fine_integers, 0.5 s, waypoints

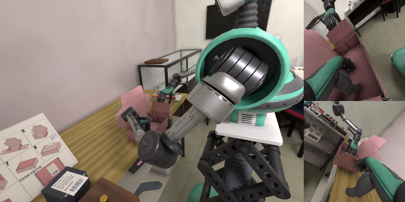R 444 -236 91, 9 36 -93, 22 90 37, 67, tips 15 6 125, 21 89 125, 4 87 125, -12 89 122, -27 89 109. L 458 30 17, 0 0 -100, -10 99 0, 47, tips 15 -15 124, 21 -78 125, 4 -77 125, -13 -78 122, -27 -80 109. Base. Camera 12 623 563, 49 -77 -41, -86 -49 -10
44370,-23623,9092,3571,30157,5861,6717,1527,612,12450,2100,8935,12536,418,8723,12547,-1245,8889,12189,-2730,8935,10892,45799,2960,1732,1575,-31349,47,4749,1489,-1529,12422,2076,-7825,12529,382,-7731,12522,-1274,-7812,12190,-2741,-7985,10909,0,0,0

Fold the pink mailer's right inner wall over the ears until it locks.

45528,-14135,10676,1466,30836,4959,6152,1525,733,12464,2095,8568,12535,414,8609,12482,-1246,8698,12188,-2751,8948,10890,45639,3336,799,1596,-31253,-100,5190,1667,-1199,12492,2052,-7814,12531,322,-8006,12649,-1272,-7828,12192,-2748,-7953,10905,-1,-3,0
